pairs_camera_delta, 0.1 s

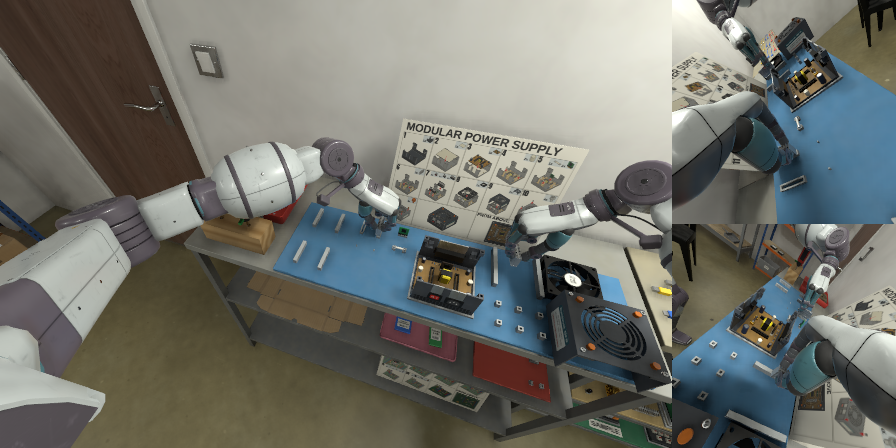R 438 71 691, -1 67 75, -95 -25 21, 0, tips 22 45 153, 24 75 154, 9 56 78. L 120 4 805, 11 56 82, -97 -14 22, 0, tips 22 -45 152, 24 -73 154, 9 -55 79. Base. Head 14 48. Camera 1516, 0 -67 -75

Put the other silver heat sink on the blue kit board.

R: position x=+0 y=+0 z=-1 thumb thumb_x=+1 thumb_y=+8 thumb_z=-2 index index_x=+1 index_y=-10 index_z=-3 middle middle_x=+0 middle_y=+0 middle_z=+0 | L: position x=+2 y=+1 z=-1 thumb thumb_x=+4 thumb_y=-21 thumb_z=-8 index index_x=+4 index_y=+20 index_z=-8 middle middle_x=+0 middle_y=+0 middle_z=+0 | base forward=+0 left=+0 turn_left=+0.0
